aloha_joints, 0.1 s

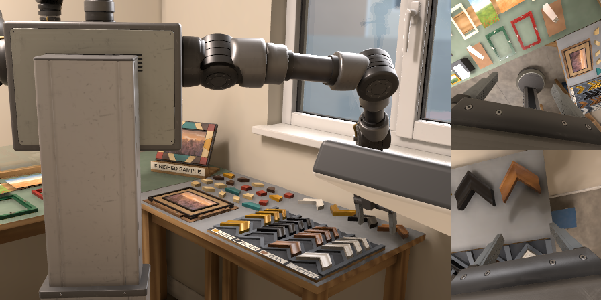R joints 47 89 -100 82 -27 -5 -44, 276 -749 45, 16 -21 -97, -77 -63 0, 95. L joints 134 15 -133 76 -74 48 142, 587 235 498, 0 0 -100, 0 -100 0, 110. Torso joints 855. Base. Camera -1146 -184 619, 97 -8 -23, -8 -100 2
[2.345, 0.255, -2.316, 1.329, -1.294, 0.836, 2.474, 1.00, 0.813, 1.555, -1.742, 1.431, -0.466, -0.094, -0.760, 0.86, 0.855, 0.000, 0.000, 0.000]

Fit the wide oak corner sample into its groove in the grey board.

[2.345, 0.255, -2.316, 1.329, -1.294, 0.837, 2.474, 1.00, 0.802, 1.496, -1.730, 1.267, -0.402, -0.054, -0.815, 0.86, 0.855, 0.000, 0.000, -0.001]
